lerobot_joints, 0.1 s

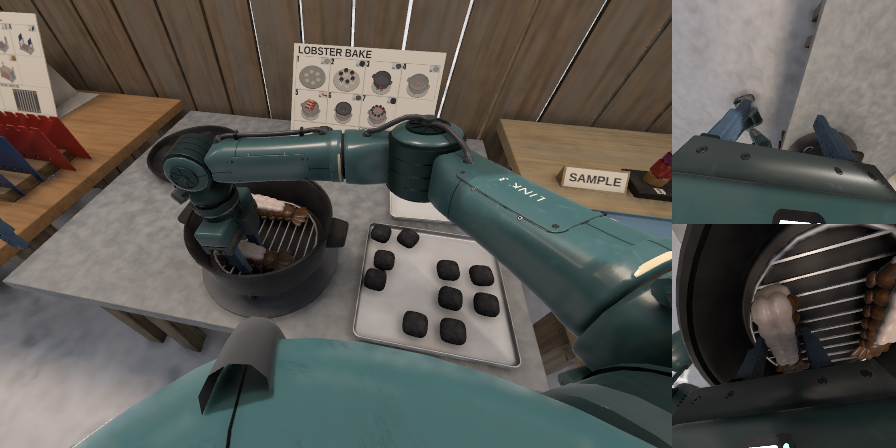R joints 80 -3 -91 70 82 -94 8, 442 63 89, -6 -13 -99, 91 -41 0, 47. L joints 84 76 -76 107 -89 98 -85, 412 387 207, 1 0 -100, 90 -44 1, 88. Torso joints 320. Base. Camera 105 -19 525, 64 -16 -75, -25 -97 0
{"right_j1.pos": 79.7, "right_j2.pos": -3.2, "right_j3.pos": -91.3, "right_j4.pos": 70.4, "right_j5.pos": 81.8, "right_j6.pos": -94.1, "right_j7.pos": 8.5, "right_grip.pos": 43, "left_j1.pos": 84.0, "left_j2.pos": 75.8, "left_j3.pos": -75.7, "left_j4.pos": 107.1, "left_j5.pos": -89.1, "left_j6.pos": 97.8, "left_j7.pos": -84.7, "left_grip.pos": 80, "t1.pos": 320.0, "forward.pos": 0.0, "left.pos": 0.0, "turn_left.pos": 0.0}

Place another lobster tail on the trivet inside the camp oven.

{"right_j1.pos": 79.4, "right_j2.pos": -3.3, "right_j3.pos": -91.5, "right_j4.pos": 70.1, "right_j5.pos": 81.6, "right_j6.pos": -93.8, "right_j7.pos": 8.4, "right_grip.pos": 54, "left_j1.pos": 84.0, "left_j2.pos": 75.8, "left_j3.pos": -75.7, "left_j4.pos": 107.1, "left_j5.pos": -89.1, "left_j6.pos": 97.7, "left_j7.pos": -84.7, "left_grip.pos": 80, "t1.pos": 320.0, "forward.pos": 0.1, "left.pos": 0.1, "turn_left.pos": 0.0}
